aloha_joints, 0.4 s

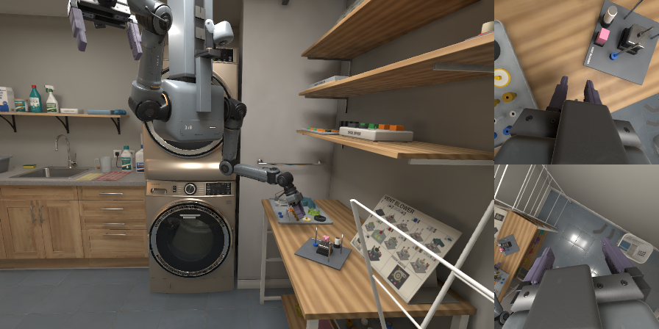R joints 152 -1 114 79 75 40 -165, 508 -500 1645, 43 0 -90, 0 -100 0, 94. L joints -18 3 22 107 -18 -60 20, 399 417 1001, 46 17 -87, 34 -94 0, 34. Torso joints 779. Base. Camera 1111 -682 1515, -71 68 -19, 69 72 3
[-0.323, 0.058, 0.384, 1.868, -0.307, -1.049, 0.348, 0.36, 2.661, -0.025, 1.988, 1.380, 1.316, 0.704, -2.882, 1.00, 0.779, 0.000, 0.000, 0.000]

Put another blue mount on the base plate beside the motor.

[-0.518, -0.008, 0.664, 1.910, -0.610, -0.851, 0.416, 0.36, 2.661, -0.025, 1.988, 1.380, 1.316, 0.704, -2.882, 1.00, 0.779, 0.000, 0.000, 0.000]
